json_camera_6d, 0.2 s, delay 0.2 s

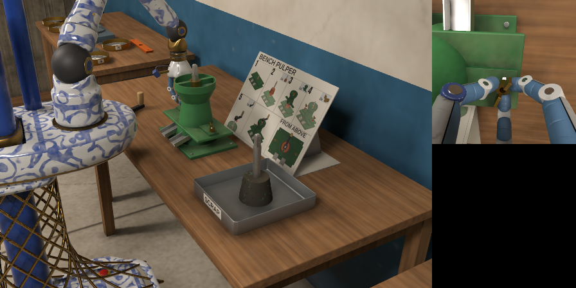R -124 -158 1777, 4 92 40, -1 -40 92, 12, tips 0 -16 146, 11 7 145, -12 7 146. Base. Camera 1564, -1 -89 -46
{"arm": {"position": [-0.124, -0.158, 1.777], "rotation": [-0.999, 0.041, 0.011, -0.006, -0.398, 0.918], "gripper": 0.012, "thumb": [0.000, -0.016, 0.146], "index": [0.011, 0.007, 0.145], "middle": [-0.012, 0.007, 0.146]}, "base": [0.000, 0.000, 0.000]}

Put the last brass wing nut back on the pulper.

{"arm": {"position": [-0.124, -0.153, 1.780], "rotation": [-0.999, 0.041, 0.012, -0.005, -0.399, 0.917], "gripper": 0.000, "thumb": [0.000, -0.005, 0.142], "index": [0.000, 0.000, 0.139], "middle": [-0.001, -0.002, 0.139]}, "base": [0.000, 0.000, 0.000]}
